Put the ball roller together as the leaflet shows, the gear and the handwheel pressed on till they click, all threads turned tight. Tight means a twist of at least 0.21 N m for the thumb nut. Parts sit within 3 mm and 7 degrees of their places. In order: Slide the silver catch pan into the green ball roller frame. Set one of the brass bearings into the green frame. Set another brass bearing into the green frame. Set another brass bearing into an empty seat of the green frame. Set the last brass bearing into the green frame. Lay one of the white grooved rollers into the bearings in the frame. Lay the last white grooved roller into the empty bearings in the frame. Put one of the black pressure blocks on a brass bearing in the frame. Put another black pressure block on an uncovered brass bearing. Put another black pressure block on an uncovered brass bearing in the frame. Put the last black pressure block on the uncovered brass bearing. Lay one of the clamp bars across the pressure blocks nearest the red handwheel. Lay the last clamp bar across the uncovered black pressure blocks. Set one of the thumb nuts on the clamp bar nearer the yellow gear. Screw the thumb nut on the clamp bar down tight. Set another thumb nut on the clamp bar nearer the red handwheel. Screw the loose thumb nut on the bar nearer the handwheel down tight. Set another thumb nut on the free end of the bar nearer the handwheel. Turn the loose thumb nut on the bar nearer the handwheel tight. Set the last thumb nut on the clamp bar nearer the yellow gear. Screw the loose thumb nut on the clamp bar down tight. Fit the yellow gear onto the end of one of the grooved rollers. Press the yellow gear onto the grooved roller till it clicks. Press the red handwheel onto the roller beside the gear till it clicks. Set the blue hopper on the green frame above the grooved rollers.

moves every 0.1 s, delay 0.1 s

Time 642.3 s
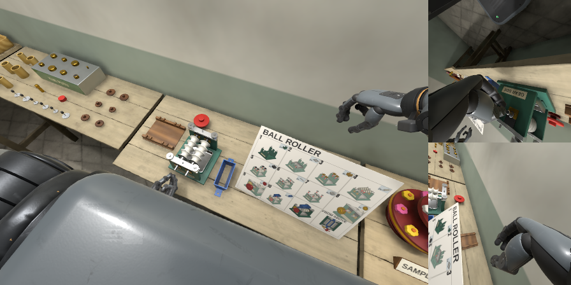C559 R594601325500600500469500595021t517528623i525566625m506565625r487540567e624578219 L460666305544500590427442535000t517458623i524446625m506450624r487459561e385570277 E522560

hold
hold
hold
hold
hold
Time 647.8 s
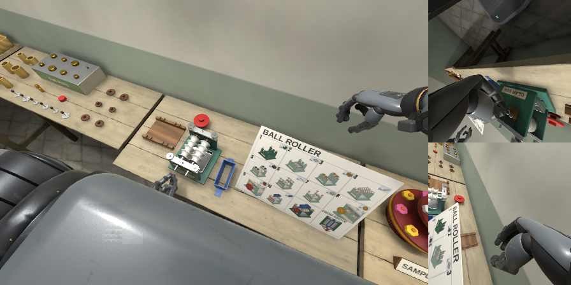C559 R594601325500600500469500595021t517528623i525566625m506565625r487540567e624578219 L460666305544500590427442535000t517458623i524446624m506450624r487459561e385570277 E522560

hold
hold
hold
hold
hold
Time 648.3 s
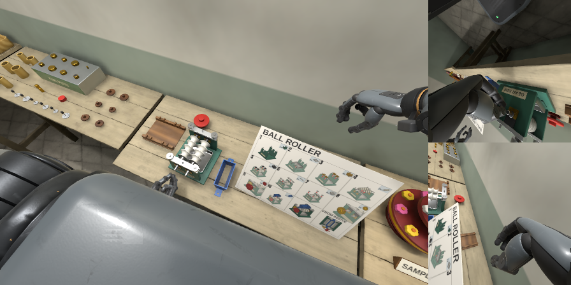C559 R594601325500600500469500595021t517528623i525566625m506565625r487540567e624578219 L460666305544500590427442535000t517458623i524446624m506450624r487459561e385570277 E522560

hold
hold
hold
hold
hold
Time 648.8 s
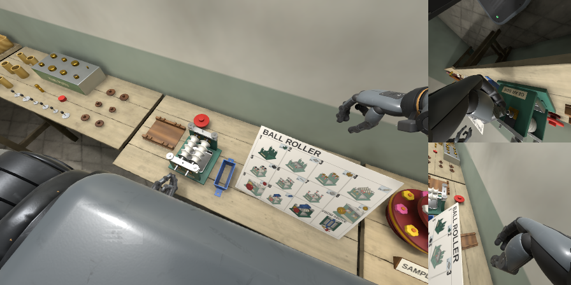C559 R594601325500600500469500595021t517528623i525566625m506565625r487540567e624578219 L460666305544500590427442535000t517458623i524446624m506450624r487459561e385570277 E522560

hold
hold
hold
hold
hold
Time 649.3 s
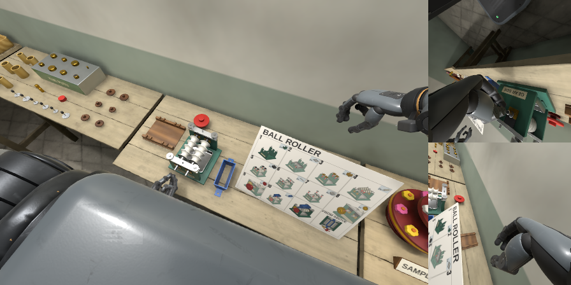C559 R594601325500600500469500595021t517528623i525566625m506565625r487540567e624578219 L460666305544500590427442535000t517458623i524446624m506450624r487459561e385570277 E522560

hold
L496500491r500500501
L491500481t500500499i500500499m500499500r500500503
L486503473500500502500t500505500i500497500m500494500r500501505
L482506470499500505500t500504500i500498500r500501505
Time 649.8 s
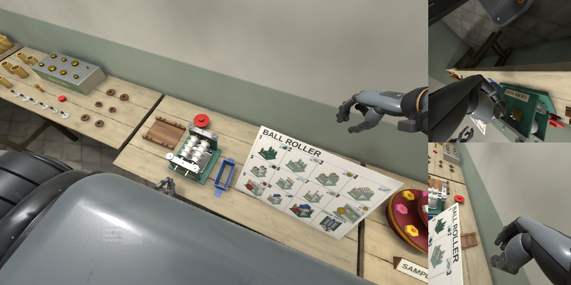C559 R594601325500600500469500595021t517528623i525566625m506565625r487540567e624578219 L456666297544501590428441536000t517459623i524446624m506448624r487459563e384569274 E522560

L479512473498500509500t500507501i500495501m500492501
L478517480497499513500t500504501m500496501
L479520488497499515500t500504500i500496500m500496500
L481521494496499516500m500498500
L482521496496500517500
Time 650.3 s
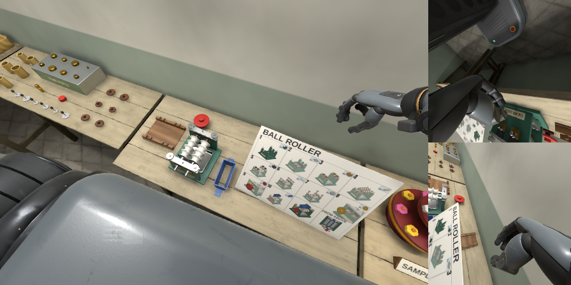C559 R594601325500600500469500595021t517528623i525566625m506565625r487540567e624578219 L444677287540518590445426540010t517466623i525440624m506440624r487460567e383568270 E522560

L483521498496500517500t500501500
L483522498496499517500
L483522498496499517500
L482521498496499517500
L483521498496499517500
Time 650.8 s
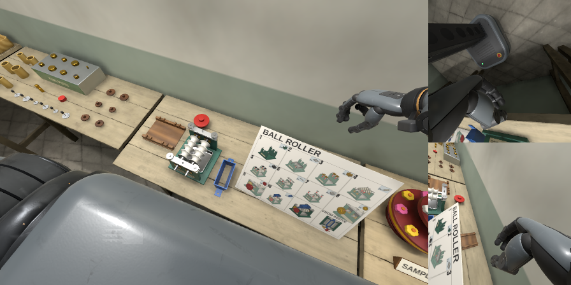C559 R594601325500600500469500595021t517528623i525566625m506565625r487540567e624578219 L435689286532535588468416545011t517467623i525440624m506440625r487460567e383569267 E522560

L483522498496499517500
L483522499496499517500
L483521499496499517500
L483521498497500518500
L483522498497500518500
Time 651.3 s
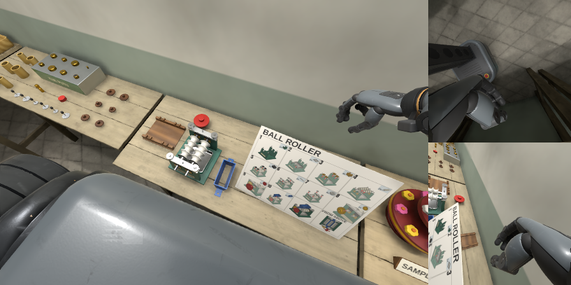C559 R594601325500600500469500595021t517528623i525566625m506565625r487540567e624578219 L424702285517551585498414552011t517467623i525440624m506440625r487460567e384576258 E522560

L484521497496499517500
L487517498497499513500
L491512499498499509500
L495506500499499505500
L499501500499500502500
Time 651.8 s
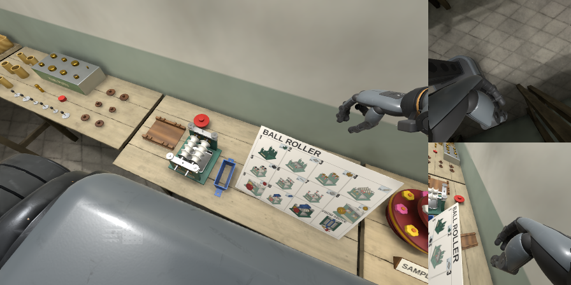C559 R594601325500600500469500595021t517528623i525566625m506565625r487540567e624578219 L419709283507557582512418556011t517467623i525440624m506440625r487460567e387582257 E522560

L500500500
hold
hold
hold
L504499495500504497500
L509499489499508494500
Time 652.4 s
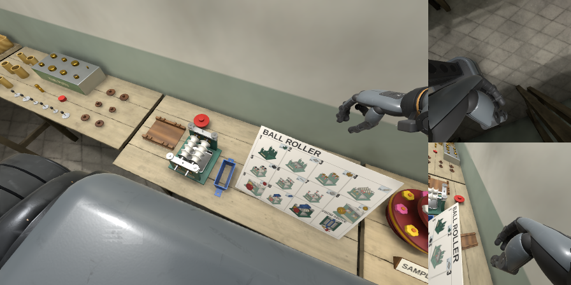C559 R594601325500600500469500595021t517528623i525566625m506565625r487540567e624578219 L420709282512557581512418556011t517467623i525440624m506440625r487460567e387582257 E522560

L513499485498511492500
L515499484498513490500
L516499481497514490500
L517499480497514490500
L517499482497514489500
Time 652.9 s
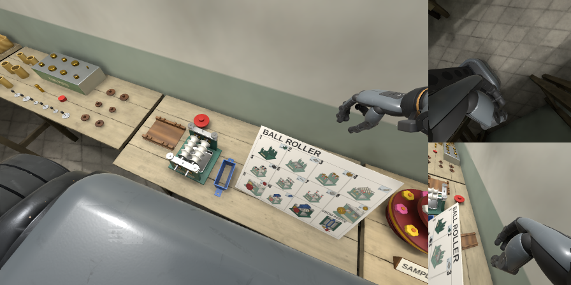C559 R594601325500600500469500595021t517528623i525566625m506565625r487540567e624578219 L430708272541555573511418556011t517467623i525440624m506440625r487460567e386580257 E522560

L516499482497514489500
L516499482497514489500
L517499482496514489500
L517499482496514490500
L516500483497514490500
